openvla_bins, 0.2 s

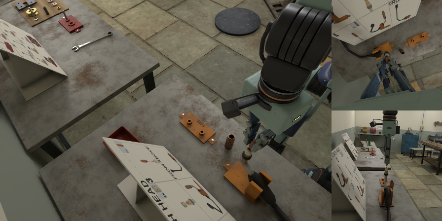R 199 69 512, 10 57 81, -53 -66 53, 10. Camera 699, -8 -57 -82

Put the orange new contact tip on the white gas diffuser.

128 131 131 128 128 128 0
